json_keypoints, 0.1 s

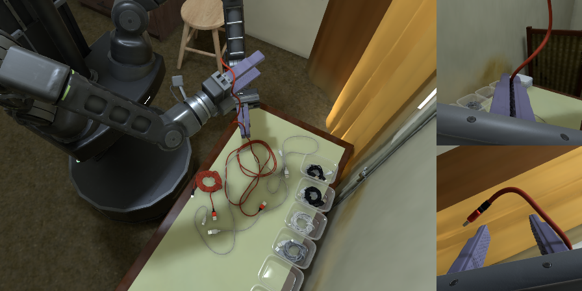R 529 121 508, 34 93 14, 12 -19 97, 61. L 542 84 268, 57 -82 -2, -81 -55 -19, 3. Camera 719 -361 1045, -25 41 -87, 86 52 0
{"right": {"points": [487.9, 9.8, 491.7, 524.2, 128.9, 469.2, 533.7, 113.7, 547.7]}, "left": {"points": [474.5, 182.7, 269.9, 532.9, 77.2, 265.8, 551.8, 90.1, 270.3]}}

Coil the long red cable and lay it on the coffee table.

{"right": {"points": [488.0, 9.9, 491.7, 524.4, 129.0, 469.1, 533.9, 113.8, 547.6]}, "left": {"points": [461.6, 201.0, 311.5, 527.8, 100.6, 304.9, 542.1, 111.5, 313.7]}}
